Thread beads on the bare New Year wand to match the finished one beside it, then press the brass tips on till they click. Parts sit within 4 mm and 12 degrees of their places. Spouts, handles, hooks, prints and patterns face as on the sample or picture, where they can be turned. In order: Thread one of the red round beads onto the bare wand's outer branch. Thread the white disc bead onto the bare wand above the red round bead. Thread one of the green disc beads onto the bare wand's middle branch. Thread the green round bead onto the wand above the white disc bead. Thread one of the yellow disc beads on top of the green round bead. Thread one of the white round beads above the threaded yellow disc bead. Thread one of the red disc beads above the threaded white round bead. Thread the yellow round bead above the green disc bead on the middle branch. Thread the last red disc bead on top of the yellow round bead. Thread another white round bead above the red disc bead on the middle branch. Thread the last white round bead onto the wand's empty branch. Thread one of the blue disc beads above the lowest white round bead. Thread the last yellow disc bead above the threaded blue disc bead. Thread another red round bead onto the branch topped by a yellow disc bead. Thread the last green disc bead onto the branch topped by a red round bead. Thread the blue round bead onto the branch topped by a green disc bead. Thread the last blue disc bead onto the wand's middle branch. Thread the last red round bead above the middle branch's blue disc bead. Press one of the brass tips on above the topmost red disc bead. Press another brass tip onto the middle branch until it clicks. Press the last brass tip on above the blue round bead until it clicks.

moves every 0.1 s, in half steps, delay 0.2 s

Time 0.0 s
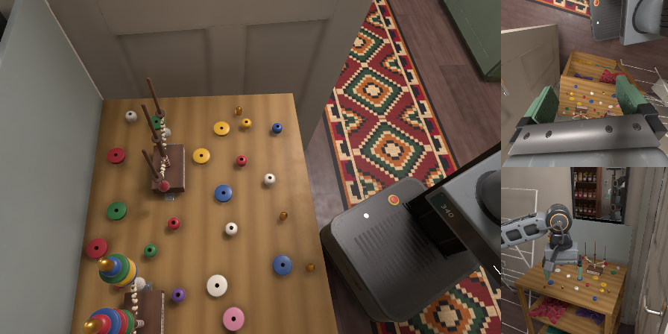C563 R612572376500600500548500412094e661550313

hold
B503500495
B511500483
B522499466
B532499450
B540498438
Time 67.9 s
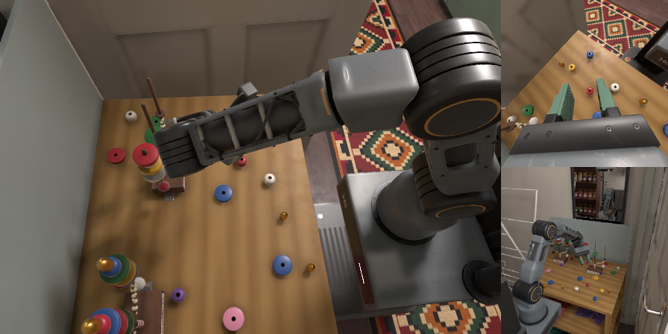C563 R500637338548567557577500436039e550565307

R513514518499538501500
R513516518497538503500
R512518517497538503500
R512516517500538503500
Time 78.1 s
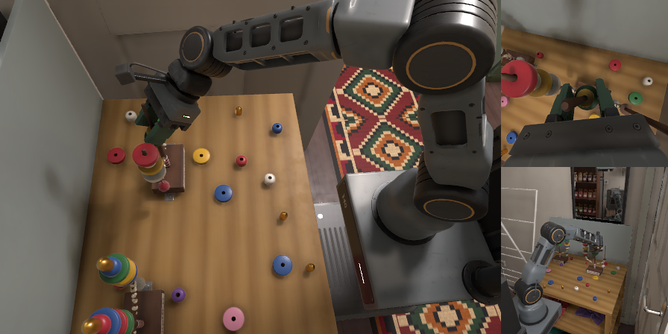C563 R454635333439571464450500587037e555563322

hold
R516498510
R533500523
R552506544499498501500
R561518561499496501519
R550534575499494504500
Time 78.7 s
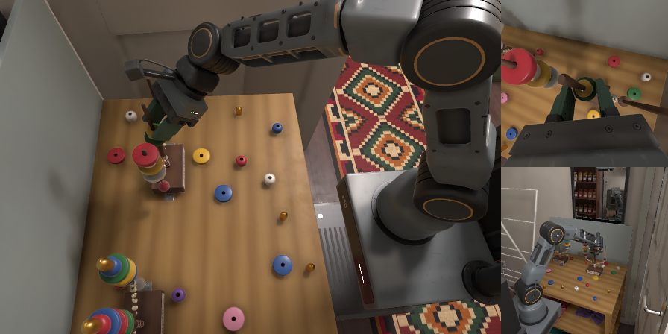C563 R460636337439570464450500586037e559562323

R529548580497492506500
R501562581494490506500
R478562576494488506500
R456564569496488507500
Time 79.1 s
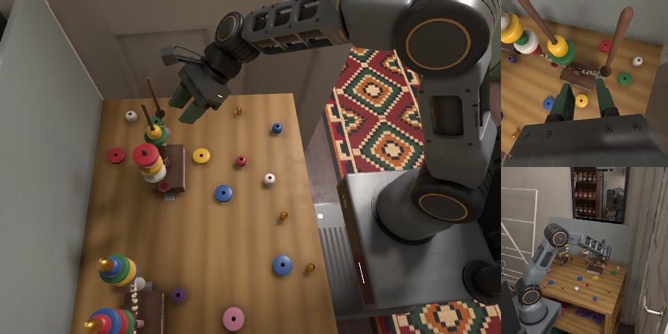C563 R467645353438567459445500583043e557566332

R442562561496490507500
R427556541496492507500
R414548523496492507500
R404538499493494507500
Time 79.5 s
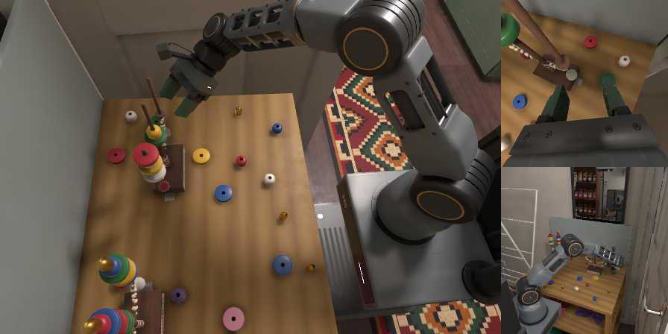C563 R456658366439563452438500579056e544584345

R400530480493496507500
R404524461495496509500
R410520444496498507500
R419520428494500506500
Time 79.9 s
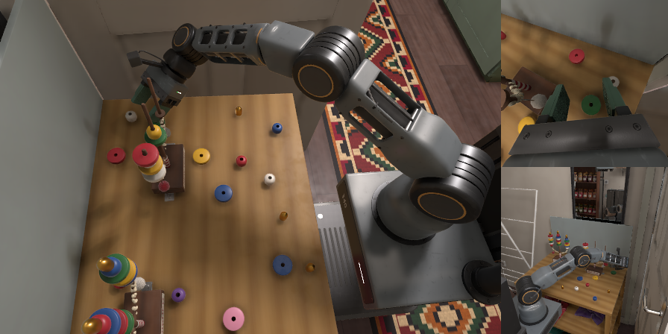C563 R436665364438557446435500576056e533606346

R433518417494502506500
R451520418496504507500
R467522424497504506500
R483524448
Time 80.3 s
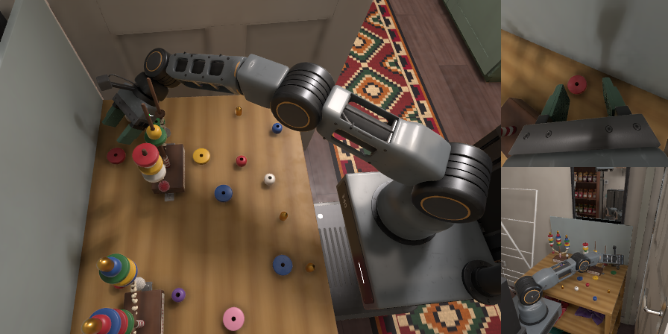C563 R422669348436553445435500576056e526616340

R492522476
R498512493
R500504497
hold
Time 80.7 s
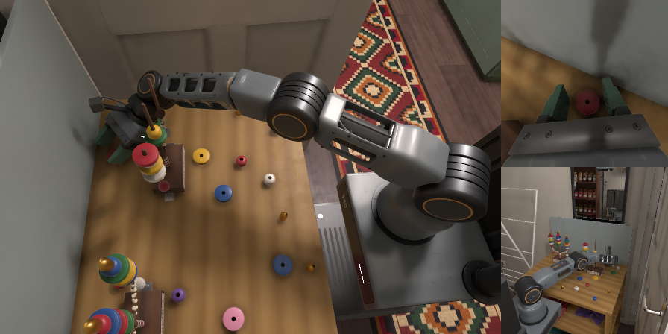C563 R420674341435552445436500577056e525617336

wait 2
R501512501
R503522503
R503524503
R501514501
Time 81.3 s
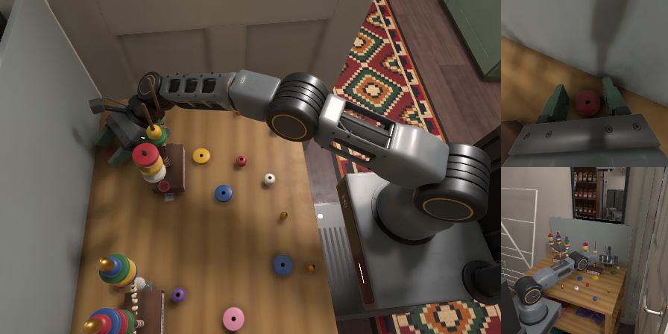C563 R420675341435552445436500576056e524618337

hold
hold
hold
R499502499500500500460
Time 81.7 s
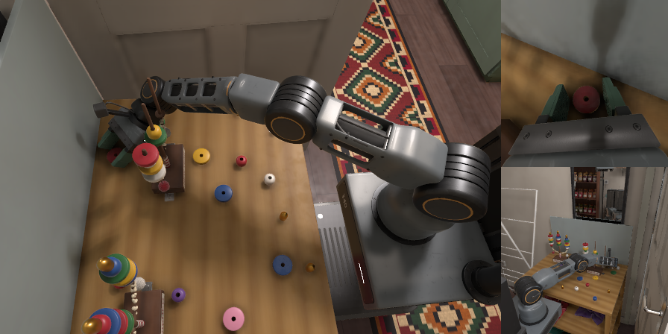C563 R420678342434552445436500577056e524620337

R499502499500500500460
R500502500500500500460
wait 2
R499502499499500499460
R499502499499500499490
R499502499500500500490
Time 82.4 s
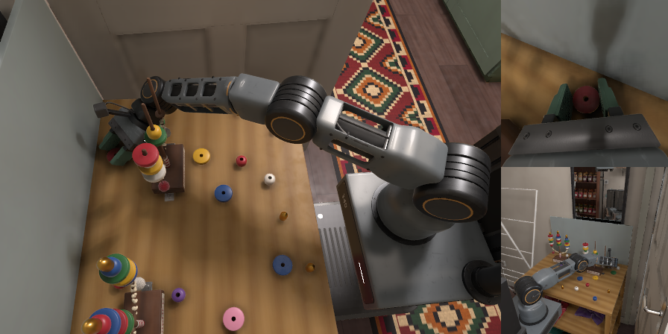C563 R420678342434552445436499577041e524620337

R500502500500500500490
R500502500500500500490
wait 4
R500488503
R502472510
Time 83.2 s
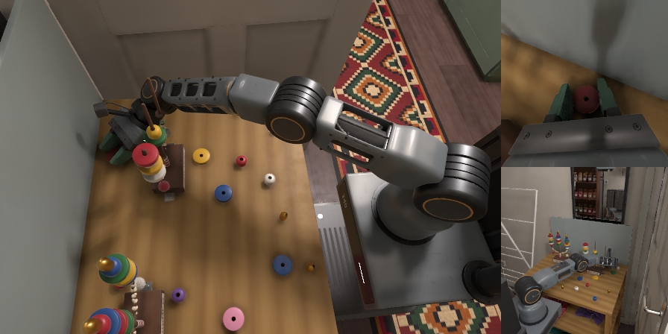C563 R420678342434552445436499577041e524620337

R506450528
R514440546
R524434564
R536432570
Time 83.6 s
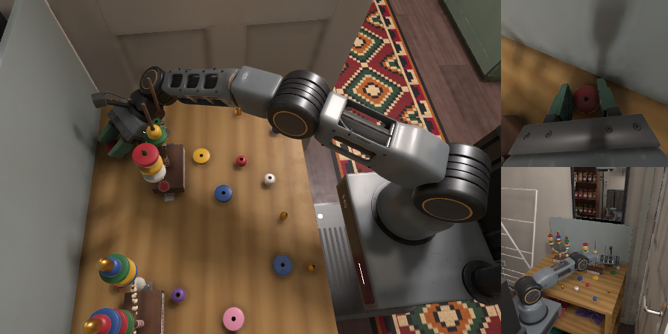C563 R421669347434552445436500577041e526615339

R548432565500504500500
R559430557501506499500
R570430545501506499500
R576432536500508500500
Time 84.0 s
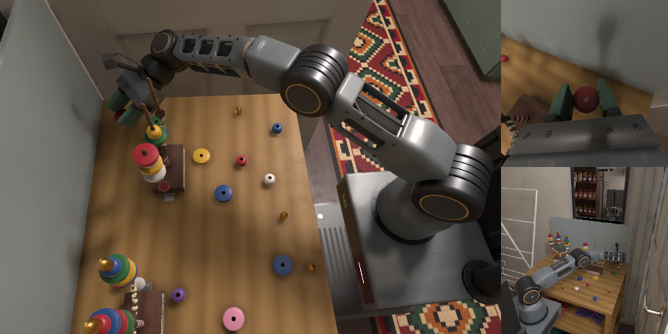C563 R431655361433552447438500578041e533602344

R580432529499510499500
R581432519500510497500
R579430501501512499500
R575430483500514500500
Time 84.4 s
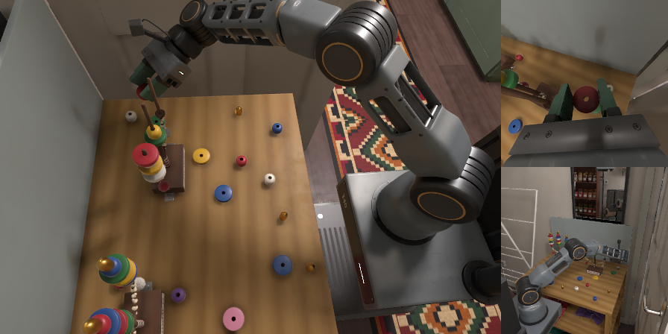C563 R448641367430552452443500582041e545582343

R564428462500514500500
R551430444499514499500
R535430428499514499500
R522432422500516500500
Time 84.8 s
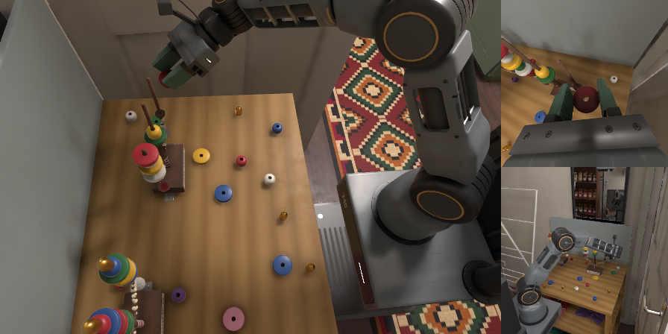C563 R461626360425552459452500588041e560565333

R512434418500516500500
R504438418500514500500
R500452434500510500500
R498468456500508500500
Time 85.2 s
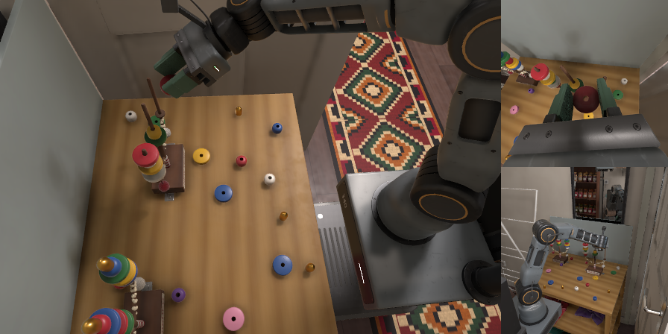C563 R464612343421552468463500593041e572555319

R498482479
hold
hold
hold
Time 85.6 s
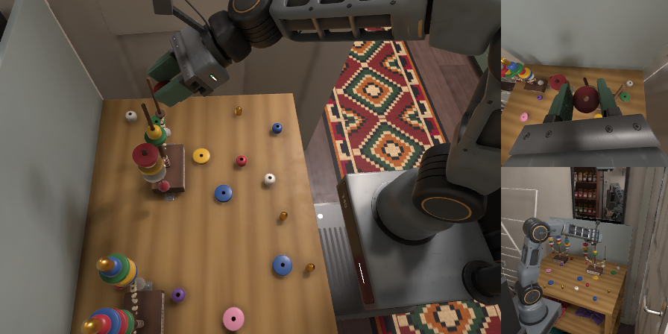C563 R464607337420552471466500594041e576554316

hold
R479500491
R456500483
R449502479
R460502484
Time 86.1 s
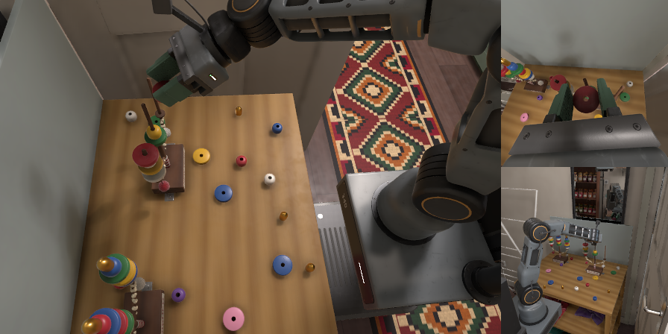C563 R461607336420552471466500594041e573554316

R476504491
R489508497
R496514499
R500518500
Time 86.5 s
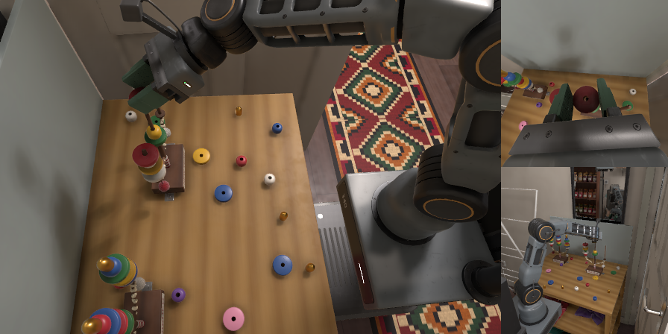C563 R453608333420552471466500594041e568556317

R500528500
R500538500
R500550500
R500554500
